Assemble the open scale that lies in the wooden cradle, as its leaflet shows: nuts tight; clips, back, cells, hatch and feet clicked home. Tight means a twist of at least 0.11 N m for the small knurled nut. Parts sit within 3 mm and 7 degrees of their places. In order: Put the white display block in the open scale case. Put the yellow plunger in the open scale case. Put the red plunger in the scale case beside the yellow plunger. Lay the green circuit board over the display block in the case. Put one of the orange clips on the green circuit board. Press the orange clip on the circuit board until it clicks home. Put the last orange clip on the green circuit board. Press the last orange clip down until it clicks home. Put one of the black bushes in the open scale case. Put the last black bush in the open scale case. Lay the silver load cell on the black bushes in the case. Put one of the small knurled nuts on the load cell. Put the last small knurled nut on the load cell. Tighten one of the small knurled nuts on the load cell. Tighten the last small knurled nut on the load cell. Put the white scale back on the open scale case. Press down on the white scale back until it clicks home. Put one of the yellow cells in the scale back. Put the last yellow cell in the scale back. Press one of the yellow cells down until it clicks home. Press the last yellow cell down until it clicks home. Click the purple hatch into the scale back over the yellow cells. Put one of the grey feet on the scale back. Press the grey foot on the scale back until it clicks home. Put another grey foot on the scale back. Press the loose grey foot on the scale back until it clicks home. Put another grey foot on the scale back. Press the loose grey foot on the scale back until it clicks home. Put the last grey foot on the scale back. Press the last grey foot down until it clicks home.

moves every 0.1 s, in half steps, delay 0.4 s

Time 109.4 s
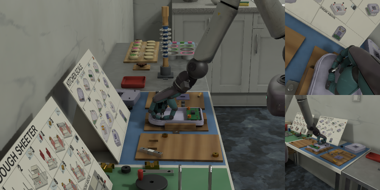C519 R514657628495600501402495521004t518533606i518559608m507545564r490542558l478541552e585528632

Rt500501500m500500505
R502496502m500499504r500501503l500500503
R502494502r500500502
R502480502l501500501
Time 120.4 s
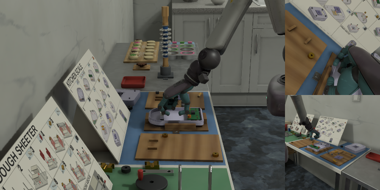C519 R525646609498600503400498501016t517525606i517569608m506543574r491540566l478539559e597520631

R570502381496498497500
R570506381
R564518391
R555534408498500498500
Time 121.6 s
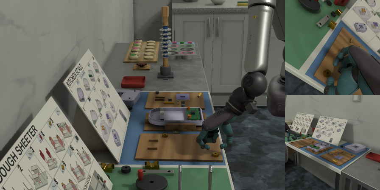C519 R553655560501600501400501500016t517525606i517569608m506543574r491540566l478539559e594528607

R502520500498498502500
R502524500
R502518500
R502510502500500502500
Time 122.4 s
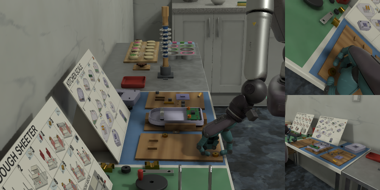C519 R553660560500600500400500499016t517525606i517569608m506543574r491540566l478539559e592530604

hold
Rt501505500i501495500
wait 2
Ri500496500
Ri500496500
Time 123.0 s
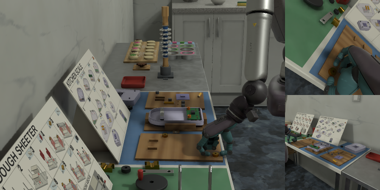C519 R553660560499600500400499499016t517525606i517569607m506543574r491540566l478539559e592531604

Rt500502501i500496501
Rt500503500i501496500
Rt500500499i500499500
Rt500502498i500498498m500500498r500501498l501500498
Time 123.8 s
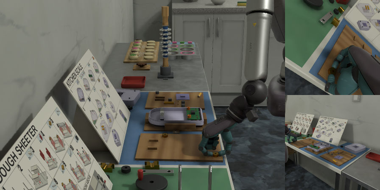C519 R553660560500600500400500499007t517530606i518560607m506543574r491540566l478539559e592531604

R502492500t500502499m500500497l500500498
R500480502i500496499m500500497r499500497l500501498
R499462504
R494446515m500501498r500501498l500501498
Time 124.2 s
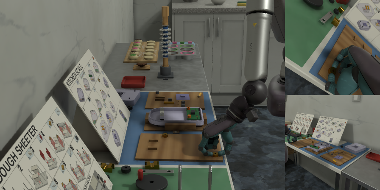C519 R553660560499600500400499499005t518532606i519561607m507544570r491540562l479539556e592531604

R484436534
R470440558500502500500
R454452584i501496498m500500499r499501499l500501499
R443470602500504502500
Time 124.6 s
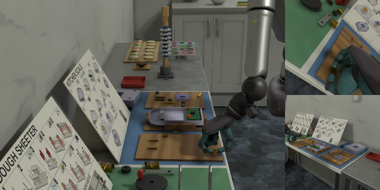C519 R552657560499600500400499499005t518532606i518561608m507544566r490540559l479540554e593529605

R438486612
R435494615502504502500
R435498617
R435498617501502504500
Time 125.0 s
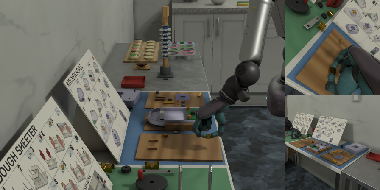C519 R547648570499600500400499500005t518532606i518561608m507544565r490541558l478541552e599523614

R437498618499504504500
R437498618
R437498618500504502500
R437500616501504504500
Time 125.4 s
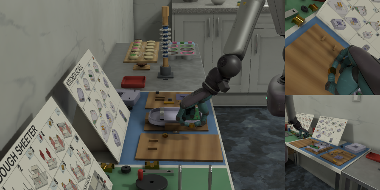C519 R535646589498600500400498502005t518532606i518561608m507544565r490541558l478541552e599520622

R439500614
R445500601
R457500582500502502500
R471506556
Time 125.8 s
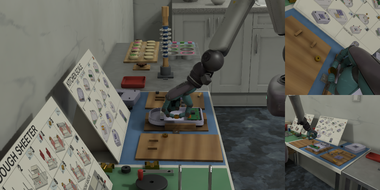C519 R524646608497600500400497504005t518532606i518561608m507544565r490541558l478541552e597521629

R483510532
R494510515
hold
hold
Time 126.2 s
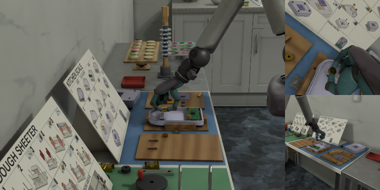C519 R515647625495600500400495505005t518532606i518561608m507544565r490541558l478541552e593523638

hold
hold
hold
R502500502
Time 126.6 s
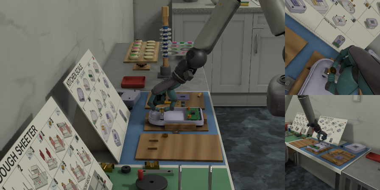C519 R514649627495600500400495506005t518532606i518561608m507544565r490541558l478541552e591524642

R504502503
R504506503500500498500
R504506503
R502506500
R502506500
R502506500
R502506500
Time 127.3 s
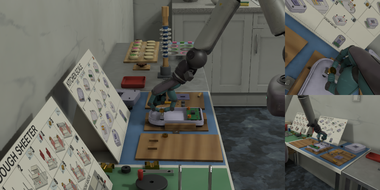C519 R514649628495600500400495505005t518532606i518561608m507544565r490541558l478541552e590525642

hold
hold
hold
Rt500501499r500501500
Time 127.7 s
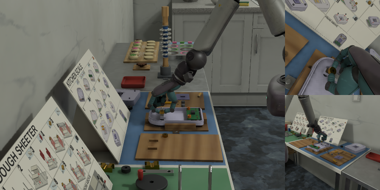C519 R514650628496600500400496505005t518532606i518561608m507544565r490541558l478541552e589525643

Rt500501500i500499500
Rt500499500i500501500r500499500
Rt500496501i500503500r500499500
R504498503t500495500i500505499
Rt499493500i499507500m500499504r500500503l500500502
Rt499496500i499505500m500500506r500500504l500500503
Rm500500506l501498505
Rm500500505r500500502l500499503
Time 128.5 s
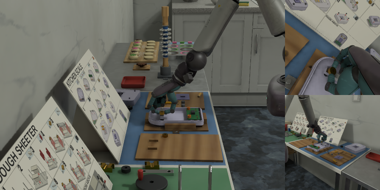C519 R514651627496600500400496505008t518531606i518562608m507544565r490541558l478541552e589526643

R502496500m500500504r500500502
R502494500r500500502l500500502
R502486500r500500502
R502478498r500500502
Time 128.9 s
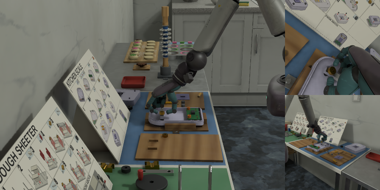C519 R514651628496600500400496506017t517525607i517569608m507544570r490541561l478541555e589526643

R503476484500494500500r500500502l501500501
R504480464500486500500
R504486438500474498500r500499501l501499501e505494470
R504492412499464496500e498500463
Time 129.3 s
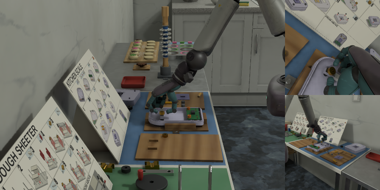C519 R514650628496600500400496505017t517525607i517569608m507544574r490541564l478540558e589525643

R505500393501458494500e490506460
R506508388501456494500e481512465
R506524398501460496500e467522481
R505538416500468498500
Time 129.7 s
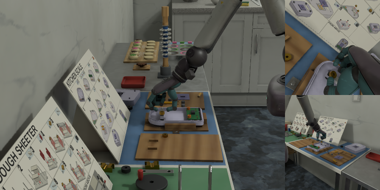C519 R514647623496600500400496499017t517525607i517569608m507544574r490541566l479540559e592523639

R505548446498478498500
R502544472
R502530490
hold
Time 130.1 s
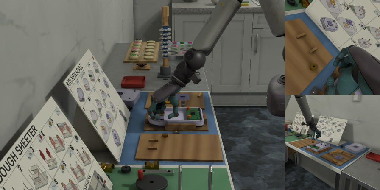C519 R514648605500600501403500475017t517525607i517569608m507544574r490540566l479539560e589525633

hold
hold
hold
R502510502
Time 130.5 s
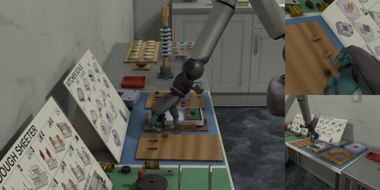C519 R515656598501600500406501466017t517525607i517569608m507544574r490540566l479539560e582530636

R502520502502500502500
R502524502
R502518502500500502500
R504510501
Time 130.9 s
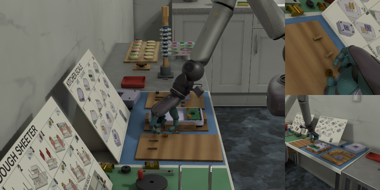C519 R515656597501600500406501466017t517525607i517569608m507544574r490540566l479539560e581531637

hold
hold
hold
Rt500505500i500496501
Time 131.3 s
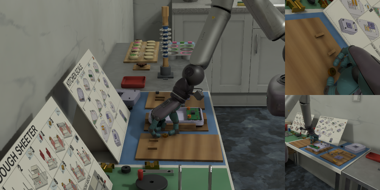C519 R515660598500600500406500466017t517525607i517569607m507544574r490540566l479539560e578534639

hold
Ri500495501
Ri501495500
Rt501501500i501495500
Rt501502500i501495500
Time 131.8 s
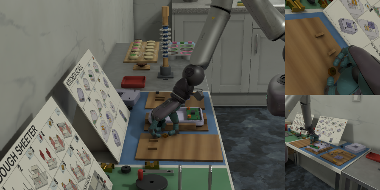C519 R515660598500600500406500466015t517526606i517568607m507544574r490540566l479539560e577534640

Rt500503500i500496500
Rt500499500i499500500
Rt500501499i500498499m500500499r500500499l500500499
Rt500503498m500500497r500500497l500500497
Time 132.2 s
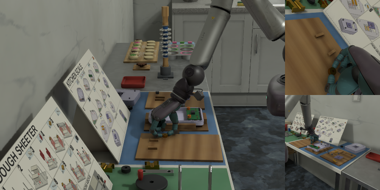C519 R515660597500600500406500466008t517530606i518562607m507544574r490540566l479539560e577534640

Ri501497499
Rt500503499i500496499m500500497r500500497l501500497
Rm500500497r500500497
R502496500m500500497l501501498
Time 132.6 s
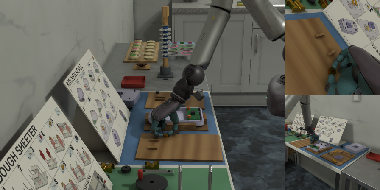C519 R515660597500600500406500466007t517530606i518560607m507544574r490540566l479539559e577534640

R502488502i501496499m500500497r500500497l500501498
R501472504
R503452509i501495498m500500497r500501498l500501498
R502438527500502502500
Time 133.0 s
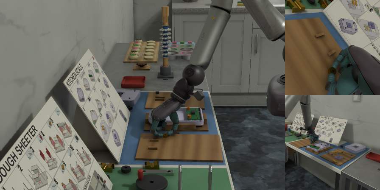C519 R515660597500600500406500466005t518532606i518560607m507544570r490540562l479539556e577534640

R502434551500504502500
R501446583500508502500r500501499
R501462608500510502500
R501480624499512504500
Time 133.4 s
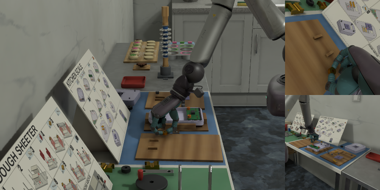C519 R515657598500600500406500465005t518532606i518560608m507544566r490540559l479540553e580532639

R500490630497512504500
R500496630497512504500
R501500624497512504500
R502502604499510504500
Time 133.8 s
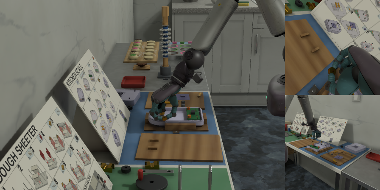C519 R515648609499600500405499469005t518532606i518560608m507544565r490541558l479541553e589525643

R501504581500508502500
R502506551500506502500
R502510527
R502510511
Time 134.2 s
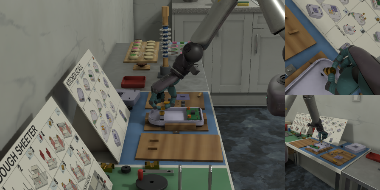C519 R514647631497600499403496476005t518532606i518560608m507544565r490541558l479541553e593526660

hold
hold
hold
R502498500
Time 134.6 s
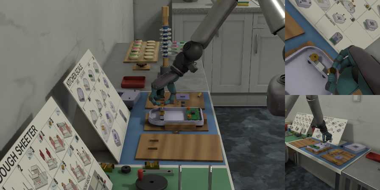C519 R514648641495600499402495480005t518532606i518560608m507544565r490541558l479541553e595529669

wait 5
R502500500
R502502500
R502504500502498500500
R502506500
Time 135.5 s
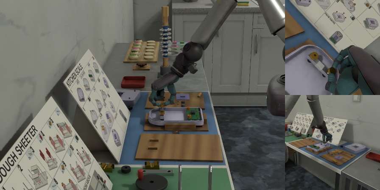C519 R514649641495600499402495480005t518532606i518560608m507544565r490541558l479541553e595529670

R502506500
R502506500
R502506500
R502506500
hold
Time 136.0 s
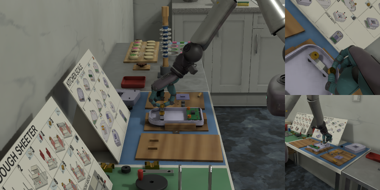C519 R514649641495600499402495479005t518532606i518560608m507544565r490541558l479541553e594530671

hold
hold
Rt500501500i501497499
Rt500499500i500499500
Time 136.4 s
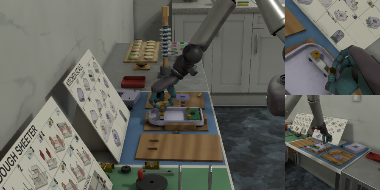C519 R514651641495600500402495479005t518532606i518560608m507544565r490541558l479541553e594531672

R502498500t500498500i500502500
Rt500496500i499504499
Rt500493501i499508499m500500502r500500502l500500502
Rt499495500m500499505l500499504
Rm500500506r500497504
Rt500500499i500501500m500500506r500498504l500500503
Rt500501500l500500502
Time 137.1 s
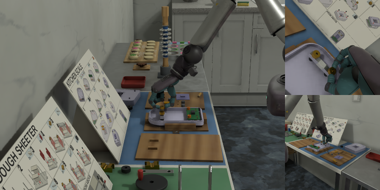C519 R514651641495600500402495479008t518530606i518562608m507544565r490541558l479541553e593531672

R502496500m499500503r500500502l500500502
R502486500r500500502
R502468500m500500501
R502456500r500501501l500499501
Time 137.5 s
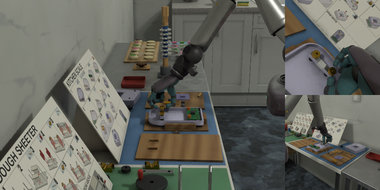C519 R514651641495600500402495479016t517525606i517568607m507544571r490539562l478540557e593531672

R502448500r500501501l501499501
R502456498
hold
R502488500
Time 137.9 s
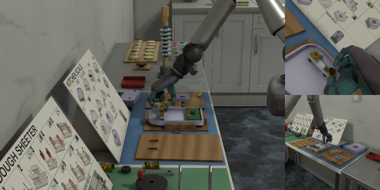C519 R514649641495600500402495479015t517526607i517568607m506544574r490539565l478540558e595530670

hold
hold
hold
Rt500499501i500501503m500500501
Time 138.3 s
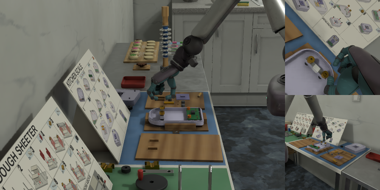C519 R514642641495600500402495479015t517526607i517568607m506544574r490540566l479539560e599524663

Rt501494508i499508511m499501511
Rt500481517i501522517m498513534
Rt499470515i504529513m499544546
Rt500470507i505524505m501557536
Rt498482500i505511500m502540514
Rt498492498i503505498m501524501
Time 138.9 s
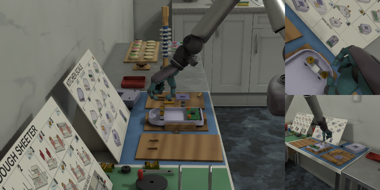C519 R514642641495600500402495479018t517524609i517571613m506543578r490540566l479539560e599524663

Ri502503499
hold
Rt500499500
hold
